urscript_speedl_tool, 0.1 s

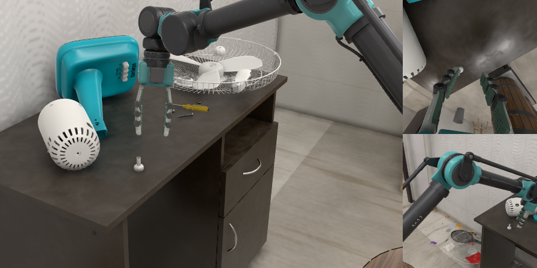R -104 623 1234, -5 96 -26, 99 8 10, 52. Camera 712, 1 46 89, 100 -3 0

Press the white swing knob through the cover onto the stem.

speedl(in_tool([-0.017, -0.010, 0.027, 0.15, -0.43, 0.52]), a=5)
rq_move(140)
